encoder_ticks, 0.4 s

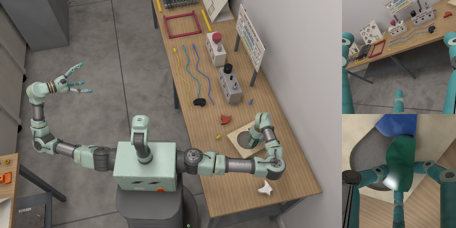R joints 78 99 -87 105 -120 97 -49, 296 -582 58, 1 0 -100, -89 -45 -1, 46, tips 0 -25 146, 29 16 146, -30 17 146. L joints 49 72 1 98 -81 93 -149, 446 362 436, 51 -82 -25, -86 -51 -7, 142, tips 0 82 147, 71 -41 147, -71 -41 147. Torso joints 386. Base. Camera -457 -197 1575, 52 7 -85, 5 -100 -5
2941,3170,1057,3244,680,3152,1486,46,0,-25,146,29,16,146,-30,17,146,2610,2866,2057,3161,1130,3103,353,142,0,82,147,71,-41,147,-71,-41,147,386,0,0,2048

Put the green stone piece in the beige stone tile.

2940,3175,1054,3255,675,3143,1503,31,0,-16,143,19,8,142,-22,10,143,2609,2866,2058,3161,1130,3103,353,142,0,82,147,71,-41,147,-71,-41,147,386,0,0,2048
